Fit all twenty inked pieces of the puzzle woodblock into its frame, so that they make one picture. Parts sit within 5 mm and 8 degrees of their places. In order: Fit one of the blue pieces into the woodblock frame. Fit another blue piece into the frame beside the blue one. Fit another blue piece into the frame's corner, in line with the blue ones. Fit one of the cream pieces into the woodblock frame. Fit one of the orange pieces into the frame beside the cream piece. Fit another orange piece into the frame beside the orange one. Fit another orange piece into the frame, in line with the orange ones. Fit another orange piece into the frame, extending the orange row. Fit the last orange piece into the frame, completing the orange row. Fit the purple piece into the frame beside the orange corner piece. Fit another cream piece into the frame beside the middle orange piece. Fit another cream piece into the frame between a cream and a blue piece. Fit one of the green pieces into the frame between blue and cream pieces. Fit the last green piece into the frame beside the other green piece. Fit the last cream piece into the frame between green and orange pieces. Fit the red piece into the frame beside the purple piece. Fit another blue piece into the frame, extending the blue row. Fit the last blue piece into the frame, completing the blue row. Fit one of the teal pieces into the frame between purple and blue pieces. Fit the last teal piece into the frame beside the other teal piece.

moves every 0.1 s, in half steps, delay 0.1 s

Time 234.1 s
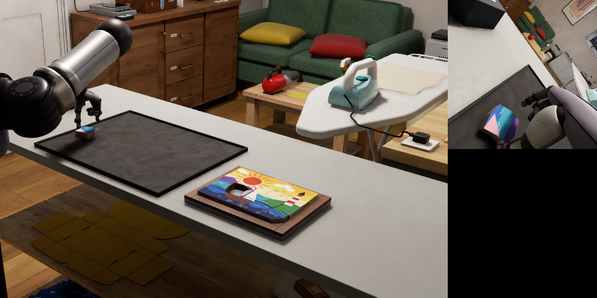C523 R403656663500600500555500584044t513501604i512578605m506537562r491534555e436577593

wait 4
R499498497
hold
hold
R499498497
hold
hold
R499510497t500505500i500496500
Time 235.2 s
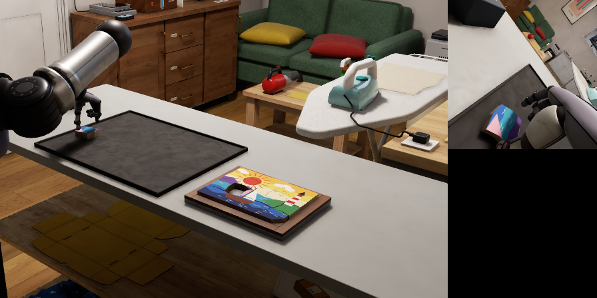C523 R403656663500600500555500583044t513501604i512578605m506537562r491534555e436577593

R499520497
R499528497t500505500i500496500
R498526499t500504500i500496500
R498516499t500504500i500496500
Rt500504500i500496500
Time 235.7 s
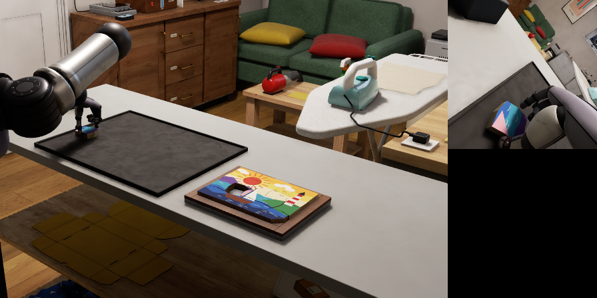C523 R404661663500600500555500583035t513507604i512572605m506537562r491534555e435579594

Rt500504500i500496500
Rt500504500i500495500
Rt500504500i500495500
Rt500499500i500499500
Rt500504500i500496500
Rt501509499i501492499m500500498r500500498
Rt501512499i501489499m500500497
R498496499r500500497
